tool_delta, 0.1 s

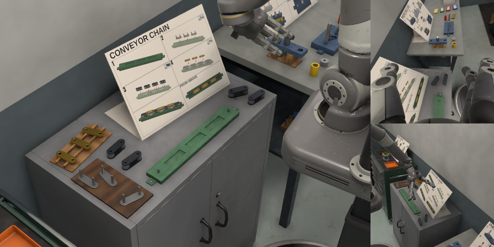R 212 907 1453, 28 64 72, 81 24 -53, 152, tips 0 -96 174, 30 116 164, 0 87 179, -30 116 164. Base. Camera 1210, 0 67 74, 100 0 0

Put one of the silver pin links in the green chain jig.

R500500500500500500486t500510503i500483511m500488503r500482512
